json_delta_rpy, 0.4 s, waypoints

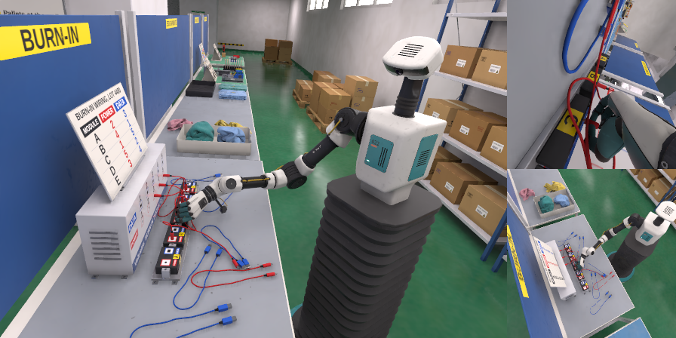R 628 -424 906, 82 -46 -35, 49 87 0, 0, tips 17 36 105, 19 56 107, 7 45 62, -10 43 56, -22 42 51. Base. Camera 945 538 1619, -51 -73 -44, -84 54 8

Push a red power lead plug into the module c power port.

{"arm": {"position": {"x": -2.8, "y": -0.6, "z": -12.0}, "rotation": {"roll": 0.1, "pitch": 0.5, "yaw": 0.1}, "thumb": {"thumb_x": 3.7, "thumb_y": 16.4, "thumb_z": -9.7}, "index": {"index_x": 3.5, "index_y": -15.4, "index_z": -9.9}, "middle": {"middle_x": 0.0, "middle_y": 0.0, "middle_z": -0.1}, "ring": {"ring_x": 0.4, "ring_y": -1.1, "ring_z": 0.0}, "little": {"little_x": 0.7, "little_y": -0.9, "little_z": 0.7}}, "base": {"forward": 0.2, "left": 0.1, "turn_left": 0.0}}
